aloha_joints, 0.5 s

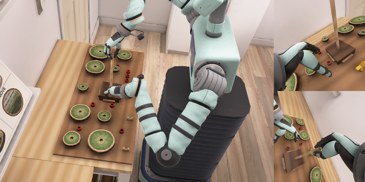R joints 118 47 -91 114 -122 65 -128, 454 27 261, 0 0 -100, 84 54 0, 7, tips 12 29 105, 20 49 106, 5 47 105. L joints 28 49 -28 135 65 -91 90, 415 130 111, -3 -37 -93, -100 9 0, 76, tips 12 5 105, 18 -84 106, 4 -83 106. Torso joints 242. Base. Camera 348 1019 1083, -2 -69 -72, -99 -8 10
[0.481, 0.848, -0.490, 2.350, 1.131, -1.589, 1.576, 0.95, 0.012, 0.005, 0.105, 0.018, -0.084, 0.106, 0.004, -0.083, 0.106, 2.053, 0.813, -1.590, 1.986, -2.138, 1.140, -2.237, 0.08, 0.012, 0.029, 0.105, 0.020, 0.049, 0.106, 0.005, 0.047, 0.105, 0.242, 0.000, 0.000, 0.000]

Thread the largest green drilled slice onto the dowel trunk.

[0.481, 0.848, -0.490, 2.348, 1.132, -1.588, 1.575, 0.95, 0.013, 0.005, 0.105, 0.018, -0.084, 0.106, 0.004, -0.084, 0.106, 2.246, 0.484, -1.710, 1.753, -2.160, 1.817, -1.523, 0.00, 0.014, 0.042, 0.101, 0.018, 0.041, 0.103, 0.005, 0.042, 0.103, 0.242, 0.000, 0.000, 0.000]
